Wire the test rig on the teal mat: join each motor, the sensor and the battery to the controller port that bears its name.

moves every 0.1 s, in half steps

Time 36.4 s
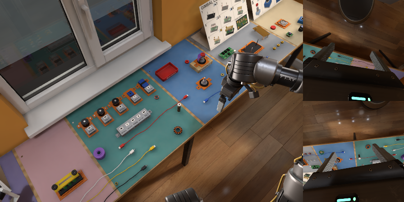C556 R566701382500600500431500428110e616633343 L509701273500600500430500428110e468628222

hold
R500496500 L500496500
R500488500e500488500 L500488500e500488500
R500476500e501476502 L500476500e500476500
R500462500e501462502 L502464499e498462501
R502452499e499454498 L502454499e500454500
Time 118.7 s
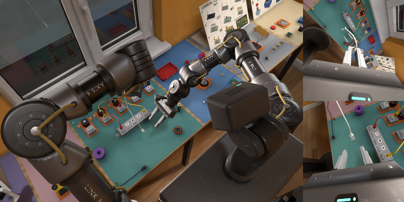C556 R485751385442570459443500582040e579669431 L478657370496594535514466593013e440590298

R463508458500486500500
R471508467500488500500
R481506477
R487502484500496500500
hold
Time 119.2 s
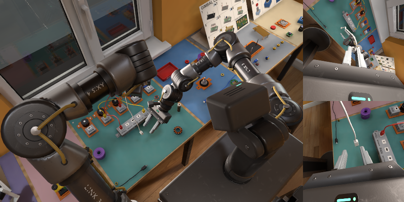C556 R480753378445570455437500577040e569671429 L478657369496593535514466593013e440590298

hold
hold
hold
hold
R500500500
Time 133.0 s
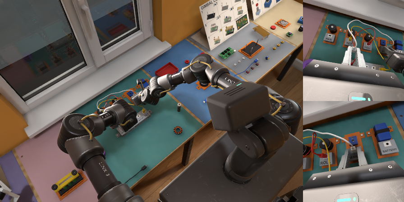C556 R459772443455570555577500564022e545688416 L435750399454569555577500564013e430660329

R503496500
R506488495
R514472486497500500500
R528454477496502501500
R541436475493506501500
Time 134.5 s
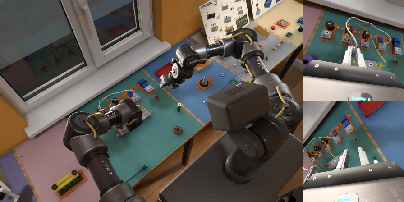C556 R502741435465588532591525532030e587669431 L440751399454569556577500564013e434663332

R622500486466524502500 L554544500
R624502485466524502500 L537556498
R621502485466522502500 L519558498
R617502486466522502500e620486468 L506550498
R605498487468520502500e605484465 L500532500
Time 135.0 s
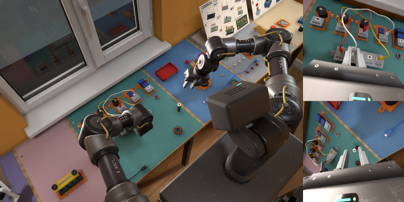C556 R535741432467594511594533502030e617667426 L451764399454569555577500564013e442673335

R587498490474518503500e586486467 L499518498e496516495
R561498492483512501500
R536500497490506500500
R514500499494502499500
hold
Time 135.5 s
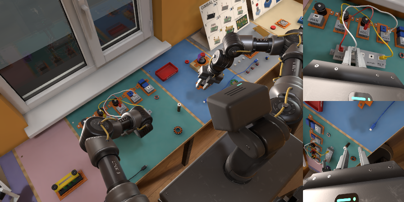C556 R549741431467594501594533489030e631665421 L450766399454569555577500564013e442676335

hold
hold
L500502500
L500508500
L500512500
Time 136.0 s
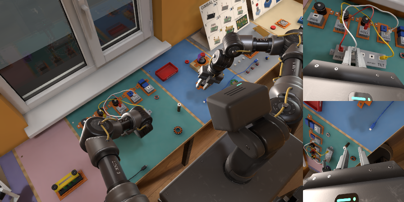C556 R549741431467594500594533489030e631665421 L450767399454569555577500564013e442676335

L499512498
L500512497
L500514497
L500516500
L498518501e498518494
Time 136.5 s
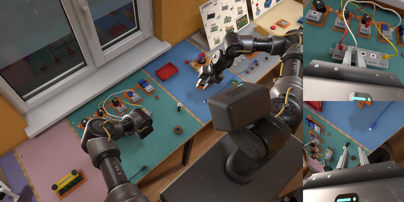C556 R549740430467594501594533489030e631665421 L451769399454569556577500564013e442678334

L498518501e492522491
L498516501e491522489
L498520501
L498524501
L498526501
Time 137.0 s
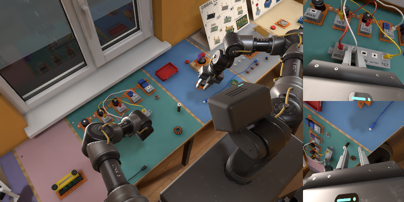C556 R549740430467594501594533489030e631665421 L451771399453568556577500564013e441682333

L498502501500500500500
L498502501499500498500
hold
hold
hold
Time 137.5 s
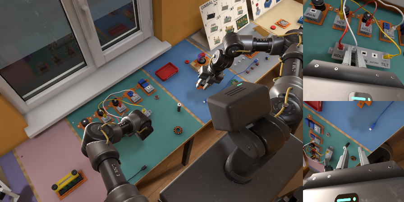C556 R549740430467594500594533489030e631665421 L451771399454569556577500564013e441682333

hold
L498500501499500498500
L498498501
hold
hold
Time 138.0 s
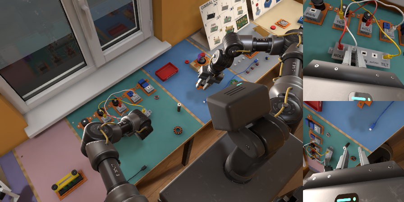C556 R549741431467594500594533489030e631665421 L451771399454569555577500564013e441681333

hold
L498498501500500500510
L498498501500500500509
hold
hold
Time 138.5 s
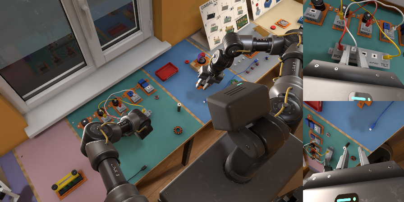C556 R549741431467594500594533489030e631665421 L450771399454570555577500564022e441681333

hold
R502502499497502500500 L503494495
R503504500494504499500 L510486490
R508506504488508502500 L515468477500502500500
R512510503481514502500 L522450467500506500518
R518514506474520503500 L525432454500514500500
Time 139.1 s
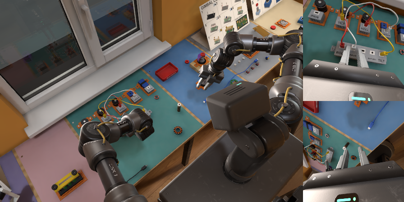C556 R550742431466594496593533483030e632665420 L452767396455570556578500563022e438679332

R518516506470522504500 L526424443498522501500
R519516508467524503500 L513428436498530501500
R519516508467524503500 L497442436500538500500e419434447
R519516508467524503500 L479460435499542498500e393440414
R518516506467524503500 L461474436499542498500
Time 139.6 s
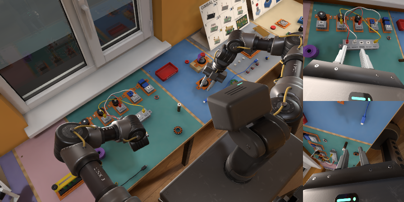C556 R555746433461589477585526455030e634667419 L455750380471570566592500540040e422665322

R518518506466524502500 L453484438499542498500
R519516508466524502500 L450486440499542498500e386508330
R520516509467524503500 L449486443502544499500
R520516509467524503500 L446486443502544499500e430516330
R518524509468524502500 L445486441502544499500e448514336
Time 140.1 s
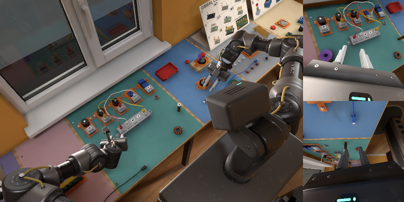C556 R560750435452579461573511432030e633670419 L443747366496571570600501505040e398665283

R515534509471520503500 L448488442502544499500e467506357
R511546507480514503500 L449490443502542499500e480490383
R508556504487510503500 L454490449502538499500
R504556502 L465492459500528500500
R503544500497502500500 L476496470500520500500
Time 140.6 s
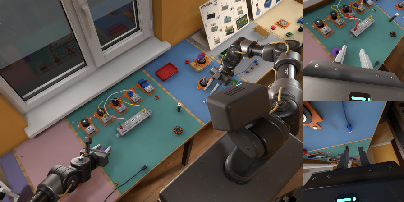C556 R562761437446570454564500423030e628677421 L431744353519570568596501473040e393663256

R500528500 L486496483
L494500492499504498500
R500502500
hold
hold
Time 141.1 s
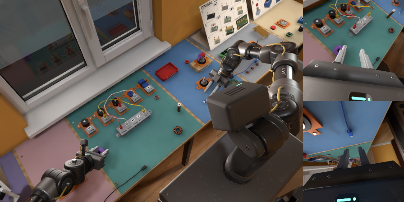C556 R562765437446570454564500423030e626679421 L430744350523571567595500468040e393662254

hold
R500506500
R500516500
R501530502
R501540502502502499500
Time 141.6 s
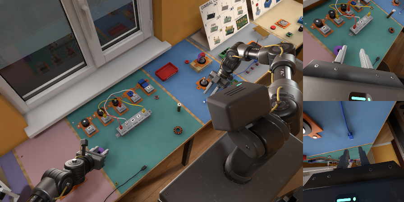C556 R563769437446571454564500423030e625681421 L430744350522571567595500468040e393662254

R501546502
R501548502
R501542502
R500532500
R500518500
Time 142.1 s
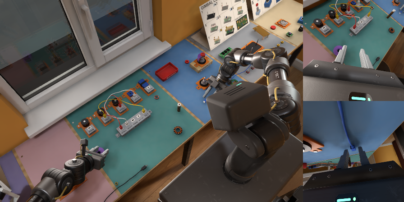C556 R563779437446571455564500423030e620687421 L430744350522571567595500468040e393662254

R500510500
hold
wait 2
R500500500500500500470
hold
hold
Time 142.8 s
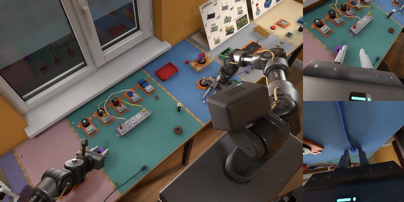C556 R563780437446571455564500423020e620688421 L430744350522571567595500468040e393662254

hold
hold
hold
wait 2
R490494500503498500500
R477490500506498501500
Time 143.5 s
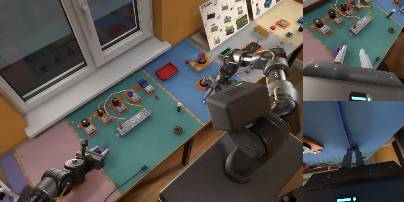C556 R561779437446571456564501423013e620688421 L430744350522571567595500468040e393662254

R454480501507494499500
R438472499512492498500
R431458497516488497500
R438444496522486498500
R459422494524482498500e515448509
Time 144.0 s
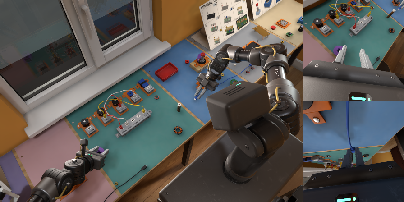C556 R547770437451578461571510430013e618683423 L430744350522571567595500468040e393662254

R481406492529480497500
R495394491532478498500
R501388489533476497500
R504384489532476495500
R507384489532474495500
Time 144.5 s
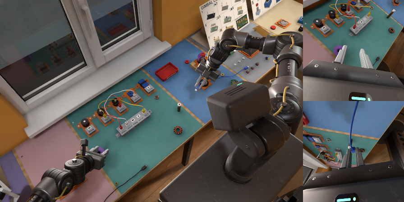C556 R546742435459588476583525450013e627668423 L430744350522571567595500468040e393662254

R505386491532474498500
R505386491532476498500
R505382491533476497500e506440498 Le498500501
R504380489533476494500e502426499
R502382490533476494500e497418497
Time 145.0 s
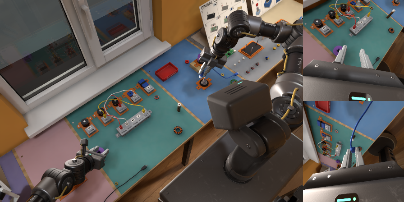C556 R548713432465594495592533477013e631654421 L430744350522571567595500468040e393662254

R502386490532476495500e497420493
R502386493529478497500e497416487
R502392493523480497500e497416484
R503404495516486497500e498422481
R500414497509492498500e495430481
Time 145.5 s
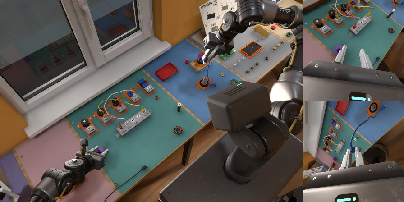C556 R549687431467594509594533499013e631634418 L430744350522571567595500468040e393662253

R496424495504498499500e494434479
R488428492e488432479 L501500502
R474428477e480420475 L505500503500502500500
R458428464e468408469 L513502507500504500500
R442430450e457406468 L523504512500508500500
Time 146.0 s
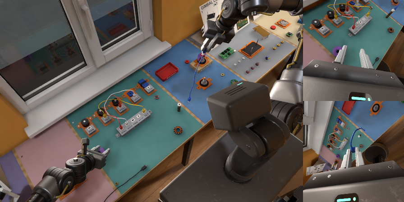C556 R543669426467594510594533499013e627616412 L432744351524571567594500467040e393662255

R431430440e445418473 L535506521500510500500
R427432435e438428478 L549508530500514500500
R429434437e436436477 L560510536500516500500
R430436435e435438473 L571510540501520502500
R429438434e432442470 L578512543500522500500
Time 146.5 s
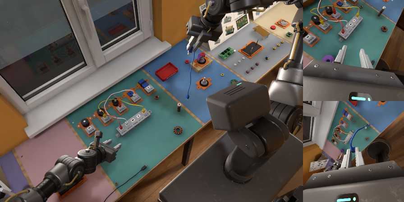C556 R525653410467594510594533499013e612597405 L445746360532571563589500454040e394664268

R428446432e432448470 L582512545500524500500
R428462432e432456473 L578512545500524500500
R432486434 L576512544500522500500
R436504439 L579514544500522500500e531508583
R443518445e434494501 L581514543500522500500
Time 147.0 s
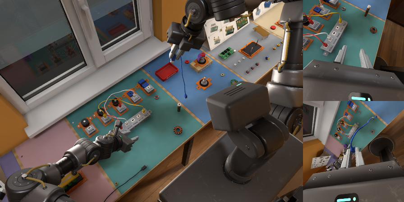C556 R508647393467594510594533499013e594587399 L465750371544571555578500437040e400667288

R452524454e441500504 L576512544500522500500
R459530459e448502503 L574510541500522500500
R463530463e455500498 L567510539500520500500
R467526468 L556508532500516500500
R472524471 L546508525500512500500
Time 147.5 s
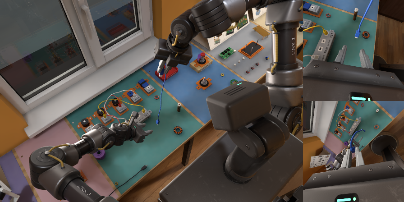C556 R498654384467594510594533499013e581587399 L482752380553571547566500425040e409670306

R478518479 L531504516501508502500
R485512484 L520502509500506500500
R492506493 L509500505
L504500502
hold
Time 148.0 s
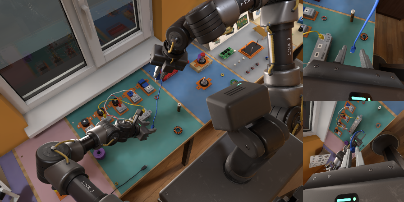C556 R495657381467594510594533499013e576587399 L485753382555571545564500423040e413671310

hold
hold
hold
hold
hold
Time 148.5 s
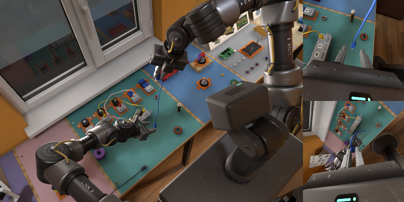C556 R496657381467594510594533499013e577587399 L485753382555571545564500423040e413671310

hold
hold
hold
hold
hold
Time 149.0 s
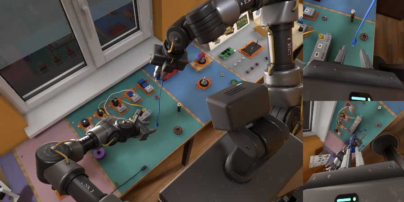C556 R496657381467594510594533499013e577587399 L485753382554571545564500423040e413671310

hold
hold
hold
hold
hold
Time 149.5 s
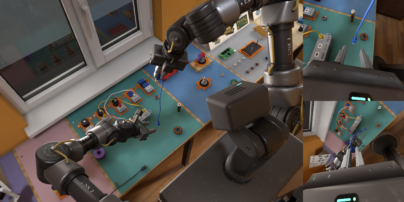C556 R496657381467594510594533499013e577587399 L485753382554571545564500423040e413671310

hold
hold
hold
hold
hold
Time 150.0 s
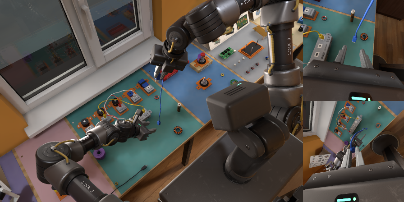C556 R496657381467594510594533499013e577587399 L485753382554571545564500423040e413671310

hold
hold
hold
hold
hold
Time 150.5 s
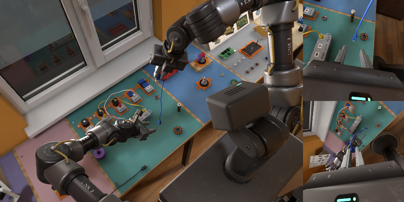C556 R496657381467594510594533499013e577587399 L485753382554571545564500423040e413671310

hold
hold
hold
hold
hold
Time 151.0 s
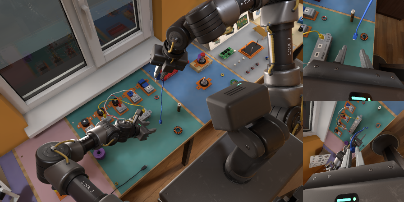C556 R496657381467594510594533499013e577587399 L485753382554571545564500423040e413671310

hold
hold
hold
hold
hold
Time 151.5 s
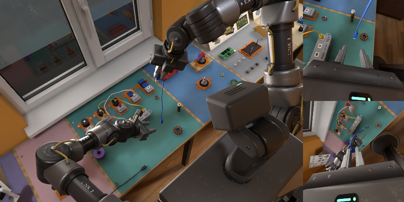C556 R496657381467594510594533499013e577587399 L485753382554571545564500423040e413671310

hold
hold
hold
hold
hold
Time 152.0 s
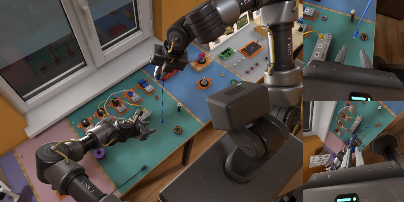C556 R496657381467594510594533499013e577587399 L485753382554571545564500423040e413671310

hold
hold
hold
hold
hold
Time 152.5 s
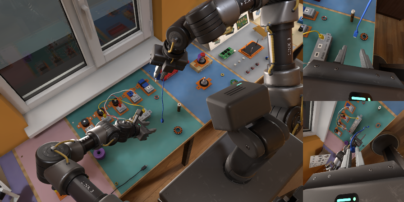C556 R496657381467594510594533499013e577587399 L485753382554571545564500423040e413671310

hold
hold
hold
hold
hold
L505502503501502502500
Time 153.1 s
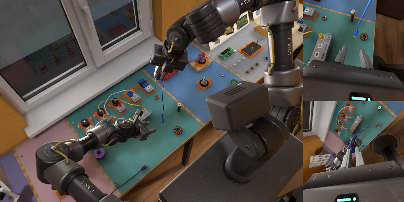C556 R496657381467594510594533499013e577587399 L485753382554571545564500423040e413671310

L512506511500506503500
L522510521498510504500
L534514529497512505486
L543516535497512505500
L546514535497510505500
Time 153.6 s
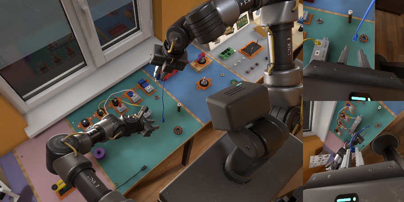C556 R495657381467594510594533499013e576587399 L490755387555573540558501419029e420671318

L541508531498506504500
L532504523498504501500
L518502513
L511502507
hold
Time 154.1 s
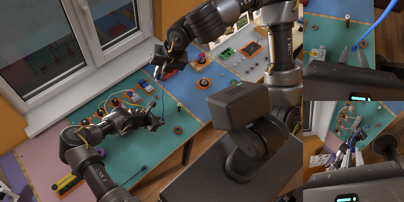C556 R496657381467594510594533499013e577587399 L498757393556575536555500416026e427672325

hold
hold
L500500500500500500474
hold
hold
hold
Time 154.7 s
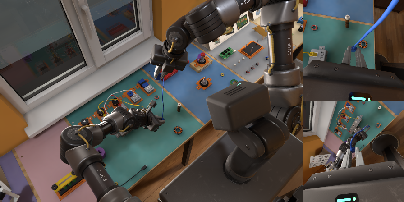C556 R496657381467594510594533499013e577587399 L499757393556575537555500416014e427673325

hold
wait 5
R496508501503498500500 L490496500500496500500
R489520506507494499500 L480492501500490500500
R479542509513490497500 L463488502501482502500
R467560513520486497500 L447484501501474502500
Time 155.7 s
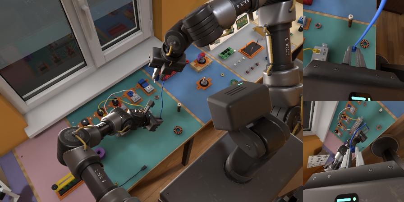C556 R494661382467594513594532504013e573588399 L495756393553575540560501420013e424672323

R458578518526482497500 L430478502502466499500
R455588521529480497500e421522494 L423476503502462499500
R453594522532478498500e413528490 L417474502502460499500
R452594523532478498500e407536490 L416474504501460502500e464480462
R452592523532478498500e407546493 L417474502501460502500e468478464
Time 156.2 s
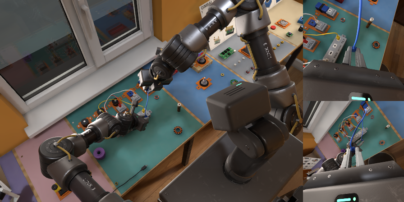C556 R483682388466589529593526528013e553594397 L476750394538574556582501443013e414669312

R452592526530478499500e408552491 L417474502503460500500e472480466
R451594529530480499500 L417474502502458499500e471482464
R452592533527482499500 L417474502502460499500
R450592537523484500500 L416474501501460502500
R451590542520484499500 L416476501501460502500
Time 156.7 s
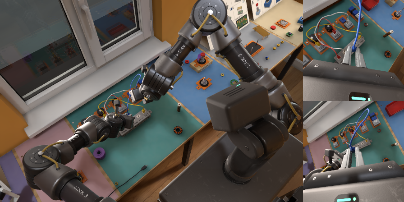C556 R472703394463582543587516546013e532610396 L457744394519573566596501471013e408664304

R454592545520484499500 L418478500501458502500
R454592545520486499500e450578502 L416484501502458499500
R453590543520486499500e458592508 L418492500502460499500
R453590540520486499500e469608519 L418502500501460502500
R457596539517488499500e483626529 L418512500501458502500
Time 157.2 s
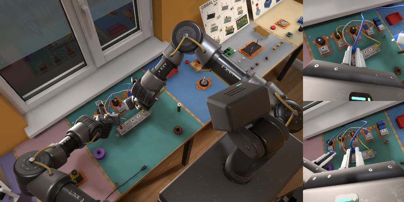C556 R458728405457574552580505560013e521633399 L434741394493572569600501509013e405663300

R465594536513490500500e494620528 L420518500501458502500
R474586528508494501500e499606521 L422522499500460500500
R483574521506496501500e501584514 L421520497501460502500
R490554513e503556507 L421518497503460500500
R495536507e505540506 L422522496503460500500
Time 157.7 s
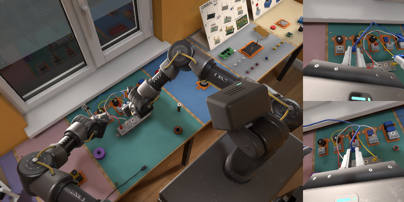C556 R452748412455571554577500564013e520656403 L414745394469571563590501543013e406666300

R498518504501500502500 L428530499501462502500
L437542502501468502500
L454556504500478500500
L468566505500486500500
L483568504
